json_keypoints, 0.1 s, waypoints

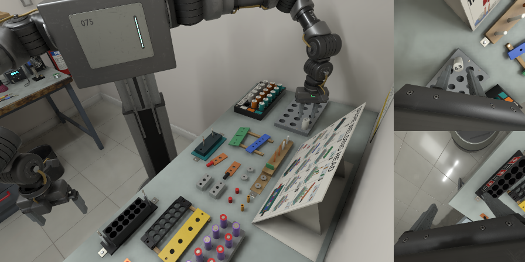R 472 -266 142, 0 0 -100, 0 100 0, 110. L 269 665 94, 0 0 -100, -42 -91 0, 38. Base. Camera 927 92 713, -76 12 -64, 25 96 -12
{"right": {"points": [472.5, -266.1, 262.1, 472.4, -331.1, 142.1, 472.4, -201.1, 142.0]}, "left": {"points": [269.3, 665.2, 214.0, 257.0, 638.5, 94.1, 281.4, 691.1, 93.9]}, "base": [0.0, 0.0, 0.000]}

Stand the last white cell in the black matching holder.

{"right": {"points": [471.8, -266.1, 261.5, 471.7, -331.1, 141.5, 471.7, -201.1, 141.5]}, "left": {"points": [272.6, 667.6, 178.3, 260.6, 641.3, 58.2, 285.4, 693.8, 58.3]}, "base": [0.4, 0.0, 0.000]}
